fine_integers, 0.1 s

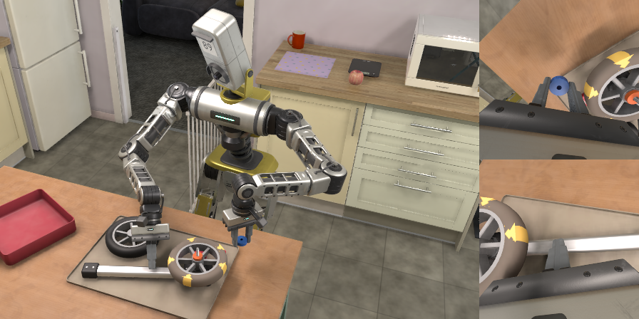R 636 22 46, 55 35 -76, 54 -84 0, 0. L 465 237 96, 0 0 -100, 77 -64 0, 34. Base. Camera 1440 645 1118, -76 -33 -56, -42 91 4
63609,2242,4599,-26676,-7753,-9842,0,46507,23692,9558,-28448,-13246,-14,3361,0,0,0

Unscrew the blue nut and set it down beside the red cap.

63582,2172,3293,-26847,-7774,-9521,0,45410,24591,5458,-28582,-13036,-44,10,0,-2,-2
